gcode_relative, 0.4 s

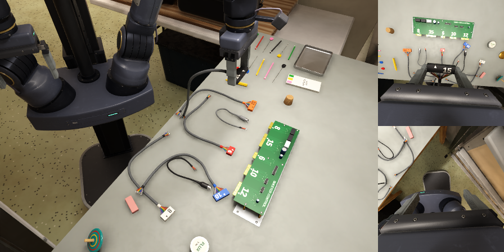R 307 -95 334, 0 0 -100, 0 -100 0, 110. L 439 408 324, 9 9 -99, 64 -77 -1, 67. Camera 911 113 739, -62 21 -76, 32 95 0

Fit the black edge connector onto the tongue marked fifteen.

T2 G91 G1 X-50.5 Y54.8 Z-16.9 A-3.5 B3.6 C-12.5 S57.1
